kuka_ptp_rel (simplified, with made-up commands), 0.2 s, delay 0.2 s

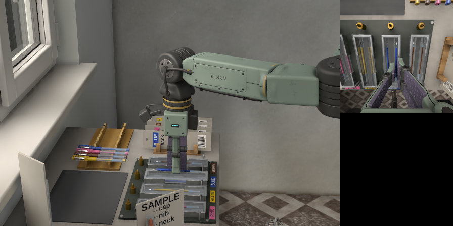R joints -87 86 96 110 96 86 -36, 624 243 33, 0 0 -100, 21 -98 0, 4. Torso joints 574. Base. Camera 314 1298 633, 27 -88 -39, -96 -30 0

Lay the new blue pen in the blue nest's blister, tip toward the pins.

PTP_REL {A1 0.38, A2 1.47, A3 -1.60, A4 0.28, A5 -1.59, A6 1.33, A7 -0.48}
GRIP(14.0)
